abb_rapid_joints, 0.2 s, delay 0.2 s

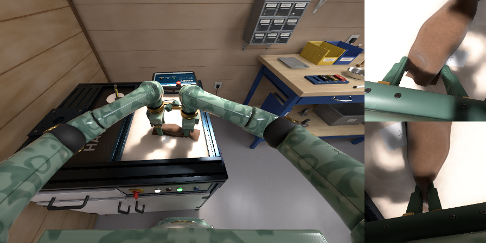R joints 71 13 -74 84 103 -115 17, 482 -19 920, 0 6 -100, 100 -3 0, 11. L joints 66 21 -65 84 103 -119 3, 514 103 916, 0 -5 -100, -100 3 0, 67. Torso joints 354. Base. Head 0 49. Camera 139 0 1388, 66 0 -75, 0 -100 0
T_ROB_R: MoveAbsJ [70.5,12.7,-73.7,84.4,103.4,-115.1,16.6], vmax, fine, tool0;
T_ROB_R: g_MoveTo 10.9;
T_ROB_L: MoveAbsJ [66.3,21.3,-65.1,84.0,102.8,-119.1,3.3], vmax, fine, tool0;
T_ROB_L: g_MoveTo 67.5;
Set_torso [353.7];
Set_base [0.0,0.0,0.0];
Set_head [0.0,48.7];

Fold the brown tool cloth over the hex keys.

T_ROB_R: MoveAbsJ [70.4,12.7,-73.6,84.3,103.2,-115.0,16.4], vmax, fine, tool0;
T_ROB_R: g_MoveTo 8.3;
T_ROB_L: MoveAbsJ [68.0,23.4,-65.5,87.3,106.4,-121.0,6.1], vmax, fine, tool0;
T_ROB_L: g_MoveTo 75.2;
Set_base [0.2,-0.1,0.0];
Set_head [0.1,48.7];
